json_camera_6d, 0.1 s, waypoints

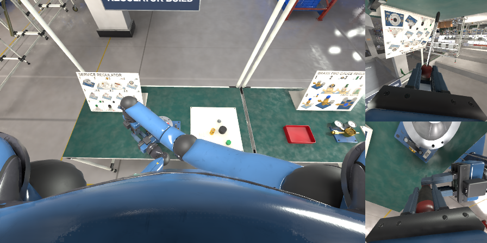R -272 51 795, -17 57 81, 75 60 -26, 31. L -273 67 816, -75 -60 27, -64 56 -53, 27. Base. Camera 942, 0 -45 -89
{"right": {"position": [-0.272, 0.051, 0.795], "rotation": [0.635, -0.563, 0.529, 0.754, 0.601, -0.265], "gripper": 0.031}, "left": {"position": [-0.273, 0.067, 0.816], "rotation": [-0.167, 0.566, 0.807, -0.640, 0.560, -0.526], "gripper": 0.027}, "base": [0.000, 0.000, 0.000]}

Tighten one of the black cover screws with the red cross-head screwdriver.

{"right": {"position": [-0.271, 0.051, 0.796], "rotation": [0.640, -0.560, 0.526, 0.748, 0.609, -0.262], "gripper": 0.001}, "left": {"position": [-0.273, 0.067, 0.815], "rotation": [-0.170, 0.565, 0.808, -0.639, 0.561, -0.526], "gripper": 0.049}, "base": [0.000, 0.000, -0.001]}
